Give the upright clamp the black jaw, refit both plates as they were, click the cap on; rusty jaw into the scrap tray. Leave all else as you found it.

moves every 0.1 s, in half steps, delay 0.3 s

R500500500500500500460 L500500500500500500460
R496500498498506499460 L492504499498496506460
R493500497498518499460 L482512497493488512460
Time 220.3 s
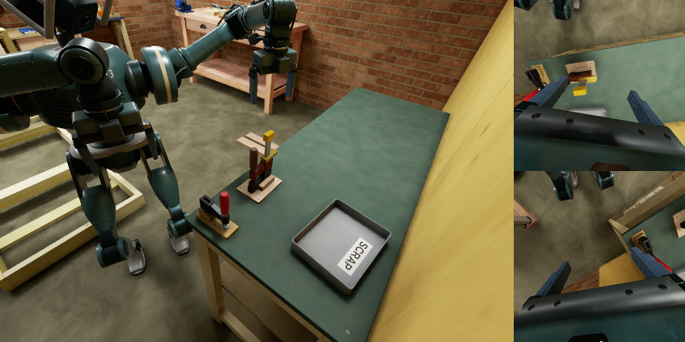C541 R430586350500600500587500549110e358543333 L514574414500600499587500550110e487537482

R488502493494532498460 L469522491486480518460
R482504490491546496460 L456526486478474526460
R482504492492548494462 L455524488476474525460
R485502494493540495500 L465518490478478517462
R487504495493534495500 L474514489478482510500
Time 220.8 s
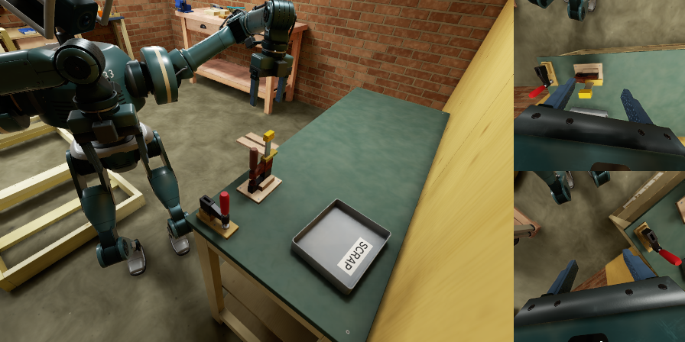C541 R428586349501600496594500533078e356542332 L509577413490599491580513559079e488541485

R487504495494534493500 L476512490479484508500
R487504495494536493500 L474512485477484508500e533672447
R485504494495540491500 L472512479473482508500e514650447
R482506492493544491500 L473516486470478509500e491622470
R479504493492552488500 L466512479466476514500e478606480
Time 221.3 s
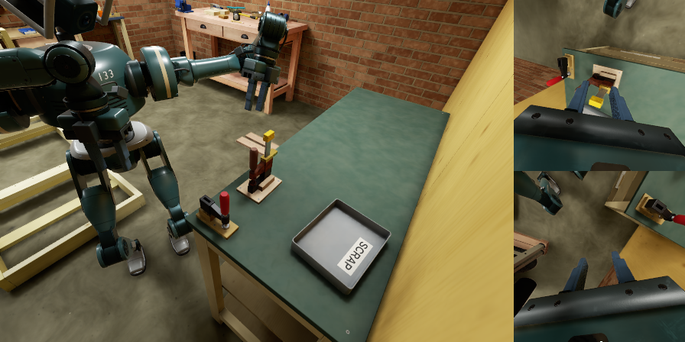C541 R424587348505599489600495496045e351539331 L500581409480592467564538567036e494570488

R478506491491558485500 L457512469464474519500e470594483
R476508490493562482500 L446506453479478530500e484554487
R476508490493562480500 L437500443496486540500
R476506490493560480500e473478506 L437496438511492540500
R478506491493556480500e475478507 L440496442520494535500
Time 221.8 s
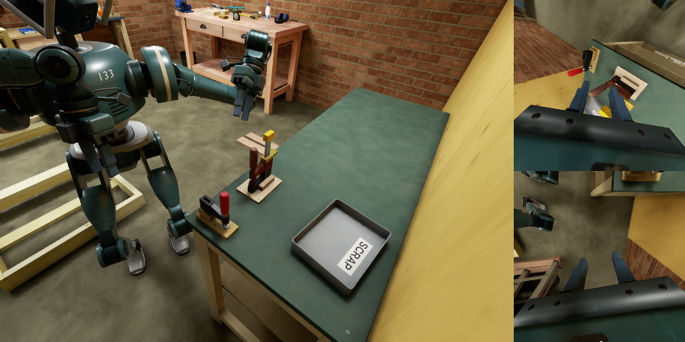C541 R419589345508597478586482452045e344535331 L490585403479575437542565564036e491604479

R482504492495550481500e478484506 L449496450521494528500e528416496
R483504493497544481500 L459498459521494522500e524436480
R485504494498538484500 L464498463519492517500e521468457
R483504495497542481500 L462496458522490516500e520500422
R479504493498550475500 L452496449526490515500
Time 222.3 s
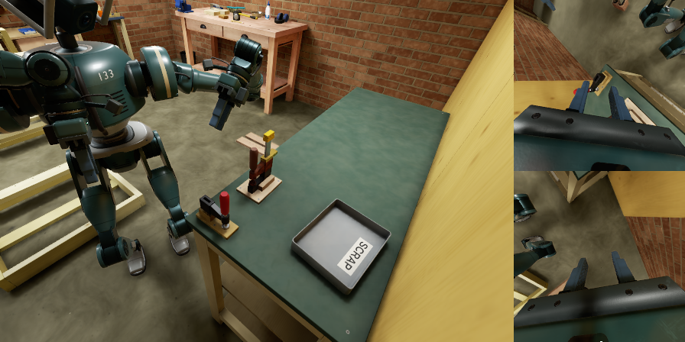C541 R413591343513594467546465418045e337530333 L474584387461573444515565575036e496592478

R476506490497556471500 L443496441529488514500
R474506489498558469500 L441498440529484513500
R476506490498556469500 L441498440528484510500
R476506490499556467500 L441498440527482507500
R476506490500556465500 L441500440526482505500
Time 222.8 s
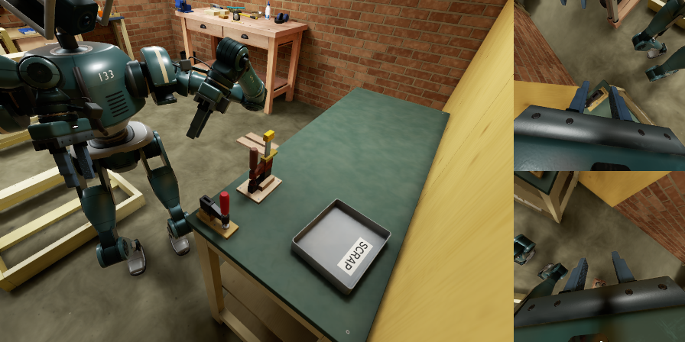C541 R407592341517589458496458409045e332528334 L461583373454579459499546589036e501590454

R475506492500554463500 L441500440526480505500e479468415
R475506492499554462500 L441500440525480502500e476458423
R475504492499552461500 L441498440523480501500e468462421
R477504492502550460500 L442498443522478500500e464470426
R478506491503546462500 L442500443520478500500e463460434
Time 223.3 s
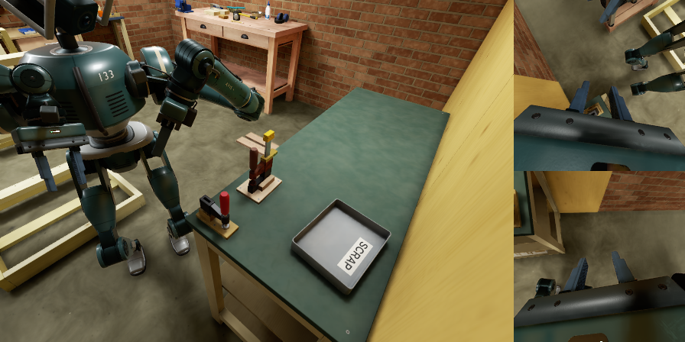C541 R401593338521582447440469427045e326527334 L444583357455585473481520596036e497585426

R482504492503538468500 L449500450516482498500e467456449
R488502497501526477500 L465500464512486498500
R494502499500516485500 L481500479504492500500
L492500492502496501500
L498498499500498500500
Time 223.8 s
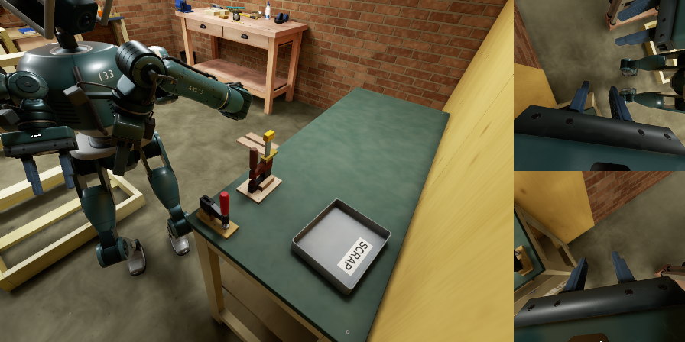C541 R395594336525575438409496458045e322527334 L429583342460590483464502593036e487573407

hold
L500500500
B501501502
B503506509
R501500498 B506512520
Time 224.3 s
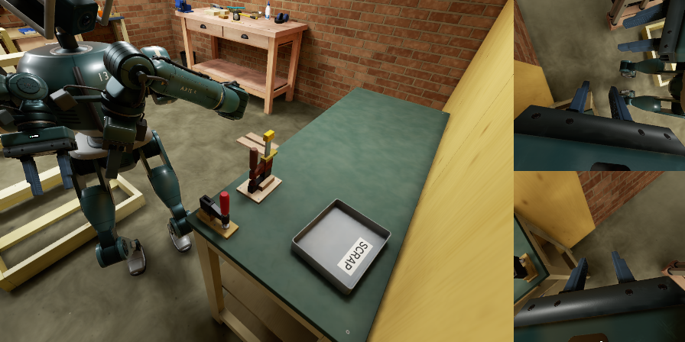C541 R395595336525574437407500462045e321527334 L427583341461591483461500592036e485572404

B509518530
B511523539
B513528546
B515532552
B516534556
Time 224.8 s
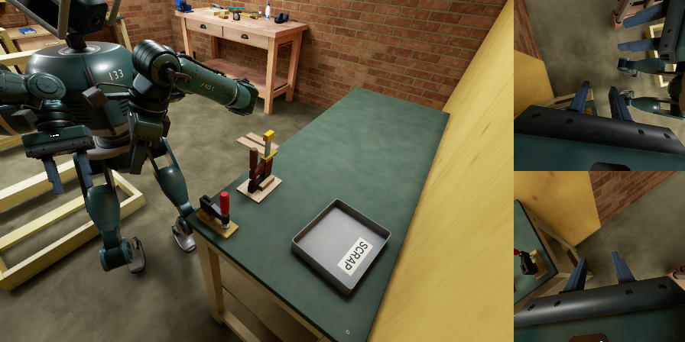C541 R408595338530574439410500456045e332527332 L440583345462591480455501589036e491572410

B516536559
B516536560
B516535558
B515533555
B514530549
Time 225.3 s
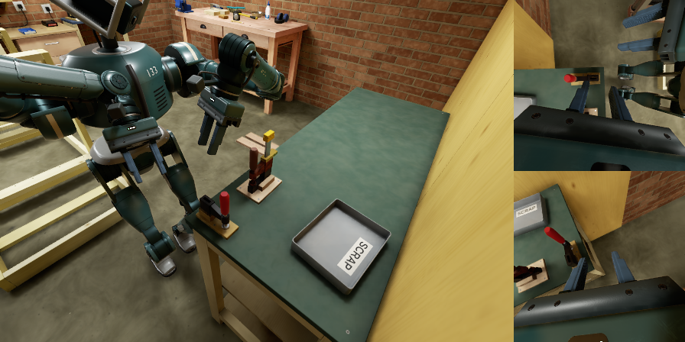C541 R447595351541574447421500438045e372527329 L477583365467590473438501578036e513572438

B512526543
B510520535
B508515526
B505509516
hold
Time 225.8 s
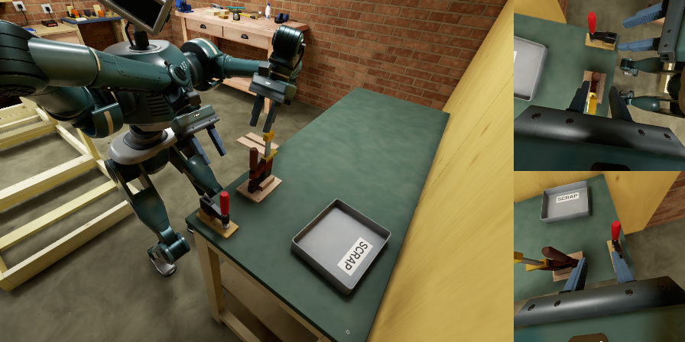C541 R480595370551574455434499425045e412527335 L507583389473590467424501565036e528572469

hold
hold
hold
hold
hold
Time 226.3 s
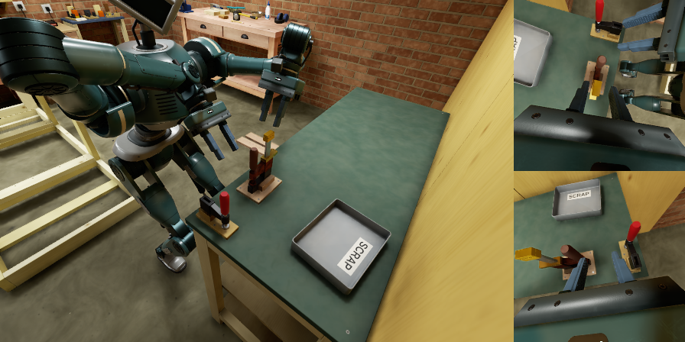C541 R485595375553574457437500422045e422527337 L511583394474590466422501562036e531572478

L500502500
L501518498
L503536499499500502500
L503542499
L503538499
L501530498
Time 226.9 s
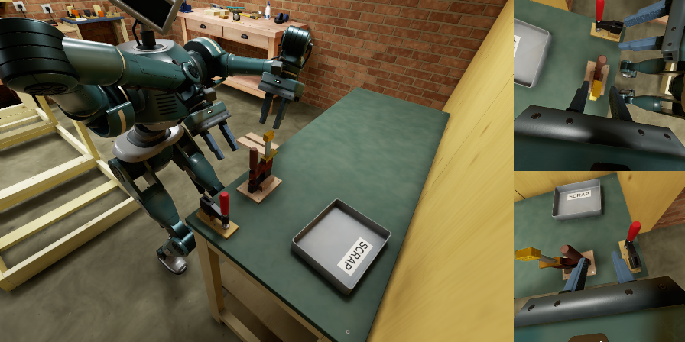C541 R485595375553574457437500422045e422527337 L512586394474590466422501562036e531573478

L500524500
L500514500
hold
L500500500
hold
